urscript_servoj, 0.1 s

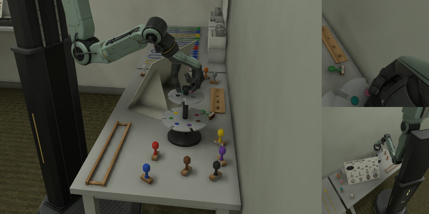R joints 1 2 115 27 -91 -42, 522 99 228, 1 -1 -100, 66 75 0, 34, tips 19 30 149, 31 83 150, 8 83 150, -13 49 79. Torso joints 825. Base. Camera 1007 -879 728, -46 75 -47, 86 52 0
servoj([0.0109, 0.0370, 2.0126, 0.4639, -1.5822, -0.7411])
rq_move(180)
set_thumb([0.019, 0.030, 0.149])
set_index([0.031, 0.083, 0.150])
set_middle([0.008, 0.083, 0.150])
set_ring([-0.013, 0.049, 0.079])
set_torso([0.825])
set_base([0.000, 0.000, 0.0000])

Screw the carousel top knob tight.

servoj([0.0540, 0.1403, 1.8858, 0.6174, -1.7575, -1.0535])
rq_move(179)
